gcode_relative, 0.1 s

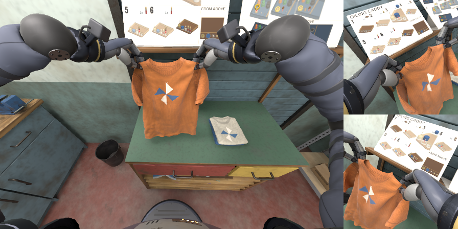R 519 -86 1250, 29 41 -86, 89 20 40, 0, tips 14 54 119, 24 57 126, 4 59 127, -12 50 122, -28 52 110. L 524 107 1249, 28 -42 -86, -89 24 -40, 0, tips 14 -53 119, 25 -57 126, 3 -59 126, -12 -50 122, -28 -53 109. Base. Head 0 47. Camera 130 0 1433, 68 0 -73, 0 -100 0

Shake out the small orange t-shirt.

T2 G91 G1 X-0.6 Y-0.2 Z0.5
